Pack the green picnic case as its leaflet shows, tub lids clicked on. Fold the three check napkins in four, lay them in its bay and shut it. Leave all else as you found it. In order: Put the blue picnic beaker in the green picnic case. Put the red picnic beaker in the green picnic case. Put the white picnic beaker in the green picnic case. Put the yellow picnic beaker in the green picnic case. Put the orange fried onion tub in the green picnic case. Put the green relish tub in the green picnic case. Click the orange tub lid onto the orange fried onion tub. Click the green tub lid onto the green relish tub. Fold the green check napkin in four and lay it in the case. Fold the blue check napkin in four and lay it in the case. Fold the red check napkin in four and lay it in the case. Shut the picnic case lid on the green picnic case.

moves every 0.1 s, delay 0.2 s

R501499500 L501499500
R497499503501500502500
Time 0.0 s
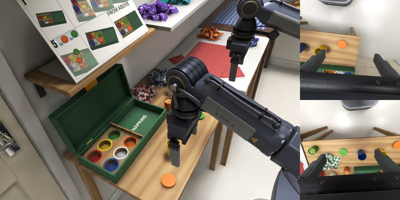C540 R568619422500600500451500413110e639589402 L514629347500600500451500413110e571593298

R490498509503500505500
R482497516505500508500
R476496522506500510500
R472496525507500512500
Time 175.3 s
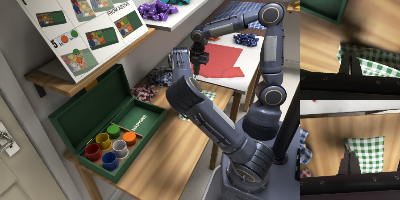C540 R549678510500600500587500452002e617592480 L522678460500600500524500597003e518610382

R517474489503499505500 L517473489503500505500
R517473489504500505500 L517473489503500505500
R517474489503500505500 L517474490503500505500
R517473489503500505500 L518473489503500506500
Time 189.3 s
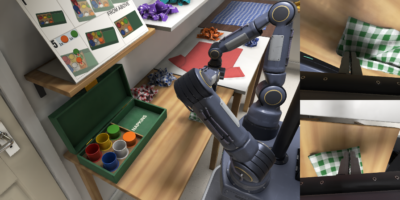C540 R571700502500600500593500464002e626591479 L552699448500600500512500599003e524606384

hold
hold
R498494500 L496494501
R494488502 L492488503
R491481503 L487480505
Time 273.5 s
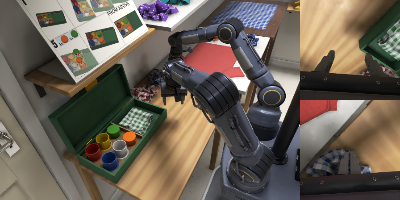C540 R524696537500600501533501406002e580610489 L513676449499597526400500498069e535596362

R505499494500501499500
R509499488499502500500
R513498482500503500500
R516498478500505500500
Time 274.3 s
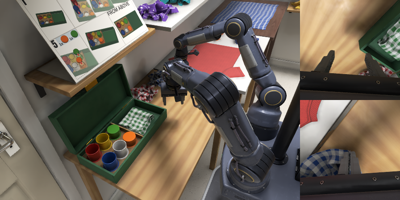C540 R531696527500600500526500403002e586603484 L513676449499597526400500498069e535596362

R518499476499505500500
R517499476500505500500
R517498475500504500500
R517498476500504499500
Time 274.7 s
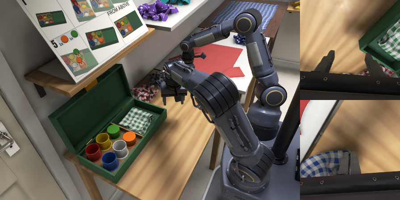C540 R539696517500600500519500402002e594598480 L513676449499597526400500498069e535596362

R518499476500505499500
R517499476499505500500
R518499476499504500500
R517499476500504500500e518493490
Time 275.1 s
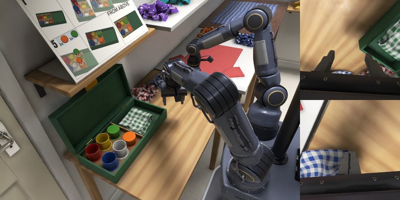C540 R546695507500600500513500401002e602593476 L513676449499597526400500498069e535596362

R518499476500504500500
R517499476500504500500
R518500476500504500500
R518500476500504499500
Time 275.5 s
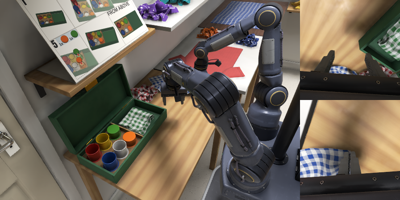C540 R553695498500600500507500400002e611591473 L513676449499597526400500498069e535596362

R518500477500504499500
R518500477499504500500
R519500476499504500500
R518500477500504500500
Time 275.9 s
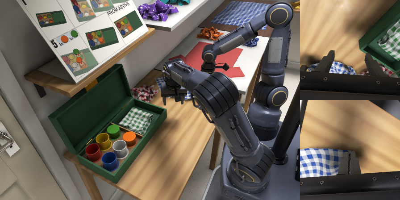C540 R561695489501600500501500400002e620589472 L513676449499597526400500498069e535596362

R515500478500504500500
R513500481500503500500
R511500485500502500500
R508500490500502500500
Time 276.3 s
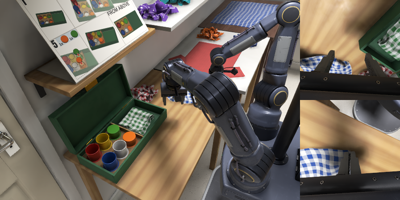C540 R568696480500600500495500400002e630590473 L513676449499597526400500498069e535596362

R505500495
R502499498
hold
hold
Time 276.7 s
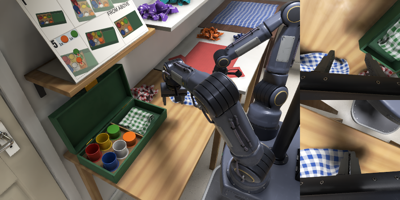C540 R571696477500600500493500400002e634591474 L513676449499597526400500498069e535596362

L502501504499503501500
L503503508498507501500
L503505513497512501500
L503506516496514502500
L505507519496516502500
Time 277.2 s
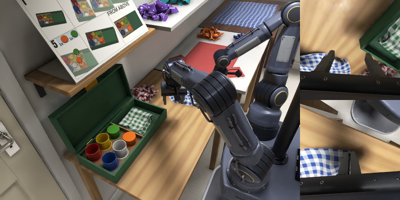C540 R571696477500600500493500400002e634591474 L514677450500597525400499503069e534597364

L505507519496516502500
L504507518496516502500
L504507518496516503500
L504506518496515503500
